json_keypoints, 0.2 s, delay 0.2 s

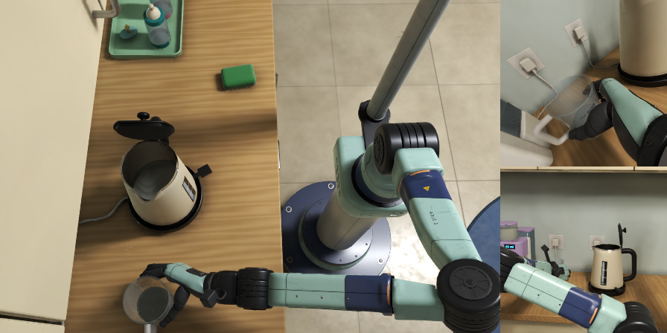R 343 -564 70, 50 -71 -50, -82 -57 0, 82, tips 15 -2 125, 21 95 125, 4 95 125, -12 92 122, -28 93 108. Camera 438 -359 1082, -37 1 -93, 1 100 0
{"arm": {"points": [283.5, -478.8, 129.6, 385.1, -535.0, 70.1, 301.2, -593.4, 70.0], "thumb": [14.9, -2.3, 124.7], "index": [20.6, 94.9, 125.4], "middle": [4.2, 95.0, 125.2], "ring": [-12.4, 91.6, 121.6], "little": [-28.1, 92.9, 107.5]}}

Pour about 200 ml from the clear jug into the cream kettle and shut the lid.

{"arm": {"points": [283.4, -479.1, 122.9, 380.1, -538.4, 63.2, 306.3, -590.0, 62.9], "thumb": [14.9, -3.4, 124.7], "index": [20.8, 96.0, 125.5], "middle": [4.2, 96.1, 125.2], "ring": [-12.4, 92.6, 121.6], "little": [-28.0, 94.0, 107.6]}}
